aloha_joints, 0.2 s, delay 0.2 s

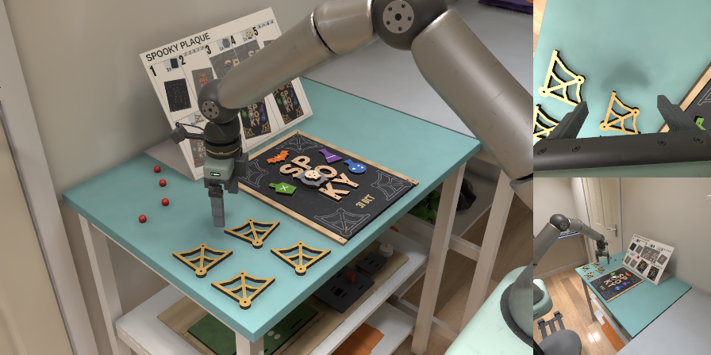R joints -1 46 14 83 -13 52 -12, 631 109 861, 0 0 -100, 52 -86 0, 99. Torso joints 491. Base. Camera -39 721 1537, 56 -61 -56, -74 -67 -1
[-0.020, 0.807, 0.249, 1.457, -0.226, 0.905, -0.206, 0.90, 0.491, 0.000, 0.000, 0.000]

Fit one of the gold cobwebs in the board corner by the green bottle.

[-0.153, 0.815, 0.289, 1.482, -0.273, 0.882, -0.218, 0.90, 0.491, 0.000, 0.000, 0.000]
